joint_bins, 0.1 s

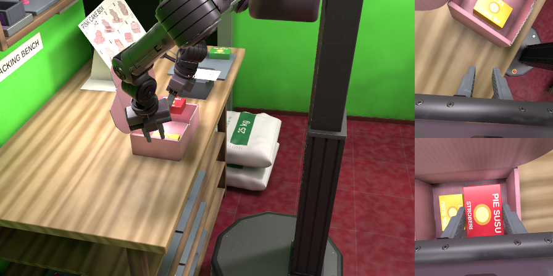R joints 30 16 -75 95 -47 -77 122, 384 37 945, 41 0 -91, -2 -100 0, 56. L joints 81 73 -122 109 -42 2 56, 355 270 977, 0 -34 -94, -91 -40 14, 27. Torso joints 945. Base. Camera -37 1271 1710, 19 -80 -57, -97 -22 -2

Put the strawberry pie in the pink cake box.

138 128 109 118 145 140 128 126 128 128 128 128 128 128 128 63 128 128 128 128
